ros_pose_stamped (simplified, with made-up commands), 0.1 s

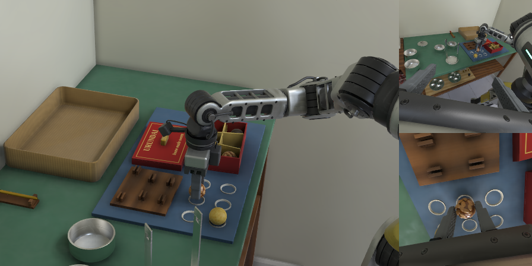R 177 -522 46, 0 0 -100, -79 -61 0, 37. L 271 91 385, 6 -91 -41, -100 -3 -8, 110. Base. Camera 941 270 878, -59 -61 -53, -74 67 5
right_pose: {position: {x: 0.1766, y: -0.5217, z: 0.0461}, orientation: {x: -0.897, y: 0.443, z: 0.002, w: 0.000}}
right_gripper: {position: 0.0371}
left_pose: {position: {x: 0.2714, y: 0.0912, z: 0.3850}, orientation: {x: 0.587, y: -0.601, z: 0.413, w: 0.353}}
left_gripper: {position: 0.1100}
base: {forward: 0.0000, left: 0.0000, turn_left: 0.000}

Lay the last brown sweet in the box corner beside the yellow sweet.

right_pose: {position: {x: 0.1760, y: -0.5218, z: 0.0700}, orientation: {x: -0.897, y: 0.442, z: 0.002, w: 0.000}}
right_gripper: {position: 0.0354}
left_pose: {position: {x: 0.2713, y: 0.0914, z: 0.3850}, orientation: {x: 0.587, y: -0.601, z: 0.413, w: 0.353}}
base: {forward: -0.0001, left: 0.0001, turn_left: 0.000}
